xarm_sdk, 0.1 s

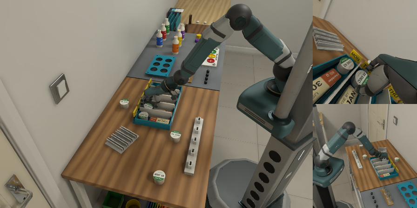R 434 497 48, 11 21 -97, 65 72 23, 27, tips 15 17 124, 15 74 125, 7 45 62. Base. Camera -370 969 866, 63 -41 -65, -55 -83 -1
arm.set_servo_cartesian([434.4, 496.9, 48.2, 166.7, -3.2, 138.7])
arm.set_gripper_position(239)
arm.move_thumb(15.2, 17.4, 124.1)
arm.move_index(15.3, 73.8, 125.3)
arm.move_middle(6.5, 45.0, 62.4)
base.move(0.0, 0.0, 0.0)

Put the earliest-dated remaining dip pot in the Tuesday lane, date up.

arm.set_servo_cartesian([434.3, 496.9, 48.4, 166.7, -3.2, 138.7])
arm.set_gripper_position(254)
arm.move_thumb(15.2, 15.4, 124.1)
arm.move_index(15.3, 75.8, 125.3)
arm.move_middle(6.5, 45.0, 62.3)
